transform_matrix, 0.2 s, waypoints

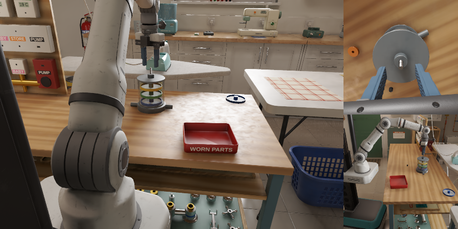R 669 141 202, 0 0 -100, -17 -99 0, 46. Base. Camera -239 -246 431, 86 28 -43, 31 -95 2
matrix: 0.986 -0.167 0.005 0.669 -0.167 -0.986 0.001 0.141 0.005 -0.002 -1.000 0.202; gripper: 0.046
base: 0.000 0.000 0.000

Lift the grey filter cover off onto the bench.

matrix: 0.986 -0.166 0.004 0.669 -0.166 -0.986 0.000 0.141 0.004 -0.001 -1.000 0.177
